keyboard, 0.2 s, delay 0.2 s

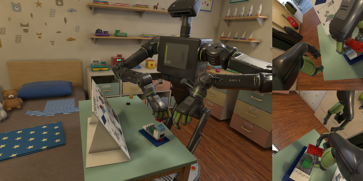R 145 433 738, 7 100 5, 64 -1 -77, 15, tips 17 25 108, 24 65 109, 6 45 62, -10 43 56, -22 41 51. L 223 396 638, 1 100 0, 82 -1 58, 30, tips 15 -24 124, 23 -69 125, 7 -70 126, -10 -40 66, -22 -39 59. Base. Camera 553, 1 35 94, 100 -4 0

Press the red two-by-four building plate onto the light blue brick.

R> a1 f7 x15
